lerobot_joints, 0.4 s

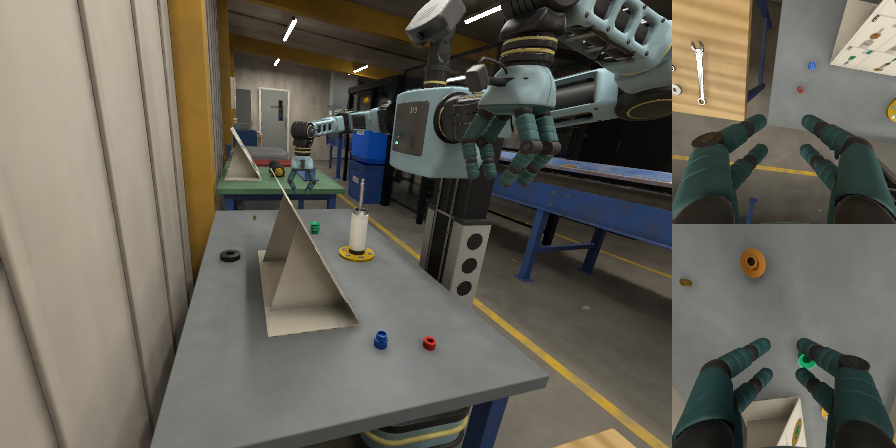R joints 75 75 -86 123 -98 83 53, 386 -287 150, -1 1 -100, -100 9 1, 26, tips 19 -21 131, 19 21 131, -19 21 131, -19 -21 131. L joints 73 130 -55 122 -69 102 -81, 219 498 350, 1 0 -100, 20 -98 0, 36, tips 19 26 131, 19 -26 131, -19 -26 131, -19 26 131. Torso joints 705. Base. Camera 549 858 401, -25 -92 -31, -97 24 6
{"right_j1.pos": 75.3, "right_j2.pos": 75.5, "right_j3.pos": -86.4, "right_j4.pos": 123.0, "right_j5.pos": -98.4, "right_j6.pos": 83.0, "right_j7.pos": 53.3, "right_grip.pos": 23, "right_thumb_x.pos": 19.1, "right_thumb_y.pos": -21.5, "right_thumb_z.pos": 131.4, "right_index_x.pos": 18.6, "right_index_y.pos": 20.9, "right_index_z.pos": 131.1, "right_middle_x.pos": -18.6, "right_middle_y.pos": 20.8, "right_middle_z.pos": 130.8, "right_ring_x.pos": -18.6, "right_ring_y.pos": -20.8, "right_ring_z.pos": 131.0, "left_j1.pos": 73.0, "left_j2.pos": 129.9, "left_j3.pos": -54.5, "left_j4.pos": 122.1, "left_j5.pos": -68.5, "left_j6.pos": 102.1, "left_j7.pos": -80.8, "left_grip.pos": 32, "left_thumb_x.pos": 18.6, "left_thumb_y.pos": 25.9, "left_thumb_z.pos": 131.0, "left_index_x.pos": 18.6, "left_index_y.pos": -26.0, "left_index_z.pos": 130.9, "left_middle_x.pos": -18.6, "left_middle_y.pos": -26.1, "left_middle_z.pos": 130.5, "left_ring_x.pos": -18.6, "left_ring_y.pos": 26.1, "left_ring_z.pos": 130.9, "t1.pos": 705.3, "forward.pos": 0.0, "left.pos": 0.0, "turn_left.pos": 0.0}

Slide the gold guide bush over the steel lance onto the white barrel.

{"right_j1.pos": 68.4, "right_j2.pos": 75.1, "right_j3.pos": -88.4, "right_j4.pos": 101.6, "right_j5.pos": -99.9, "right_j6.pos": 72.0, "right_j7.pos": 49.7, "right_grip.pos": 23, "right_thumb_x.pos": 19.1, "right_thumb_y.pos": -21.5, "right_thumb_z.pos": 131.3, "right_index_x.pos": 18.6, "right_index_y.pos": 20.9, "right_index_z.pos": 131.1, "right_middle_x.pos": -18.6, "right_middle_y.pos": 20.7, "right_middle_z.pos": 131.1, "right_ring_x.pos": -18.6, "right_ring_y.pos": -20.7, "right_ring_z.pos": 131.0, "left_j1.pos": 73.0, "left_j2.pos": 129.9, "left_j3.pos": -54.5, "left_j4.pos": 122.1, "left_j5.pos": -68.6, "left_j6.pos": 102.1, "left_j7.pos": -80.7, "left_grip.pos": 32, "left_thumb_x.pos": 18.5, "left_thumb_y.pos": 25.9, "left_thumb_z.pos": 131.0, "left_index_x.pos": 18.6, "left_index_y.pos": -25.8, "left_index_z.pos": 130.9, "left_middle_x.pos": -18.6, "left_middle_y.pos": -26.6, "left_middle_z.pos": 130.3, "left_ring_x.pos": -18.6, "left_ring_y.pos": 25.5, "left_ring_z.pos": 130.8, "t1.pos": 705.3, "forward.pos": -0.1, "left.pos": 0.0, "turn_left.pos": 0.0}
